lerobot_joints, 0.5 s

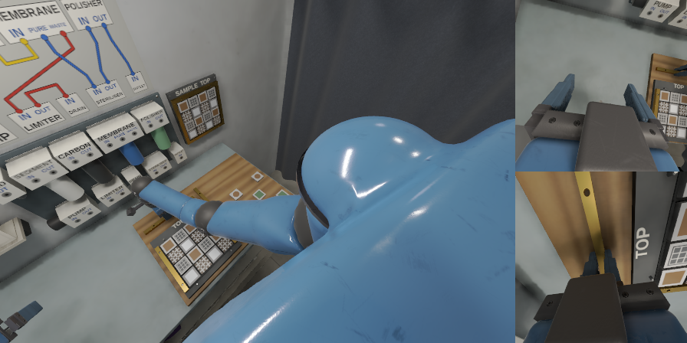R joints -15 42 45 0 -87 106, 643 -62 38, 0 0 -100, -100 1 0, 15. L joints 23 8 137 14 -109 -13, 491 330 269, 60 0 -80, 0 -100 0, 94. Torso joints 739. Base. Camera 82 -56 820, 43 -46 -77, -73 -68 0
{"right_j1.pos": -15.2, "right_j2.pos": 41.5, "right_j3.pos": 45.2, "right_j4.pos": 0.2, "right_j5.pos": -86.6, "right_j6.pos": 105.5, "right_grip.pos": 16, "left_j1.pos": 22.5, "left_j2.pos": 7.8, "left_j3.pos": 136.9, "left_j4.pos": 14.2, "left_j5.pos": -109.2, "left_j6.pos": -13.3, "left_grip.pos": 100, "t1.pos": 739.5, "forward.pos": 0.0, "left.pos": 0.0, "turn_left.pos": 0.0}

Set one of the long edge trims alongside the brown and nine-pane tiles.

{"right_j1.pos": -16.5, "right_j2.pos": 30.8, "right_j3.pos": 69.9, "right_j4.pos": 0.2, "right_j5.pos": -100.5, "right_j6.pos": 106.9, "right_grip.pos": 0, "left_j1.pos": 22.5, "left_j2.pos": 7.7, "left_j3.pos": 137.1, "left_j4.pos": 14.2, "left_j5.pos": -109.3, "left_j6.pos": -13.3, "left_grip.pos": 100, "t1.pos": 739.5, "forward.pos": 0.1, "left.pos": 0.2, "turn_left.pos": 0.0}
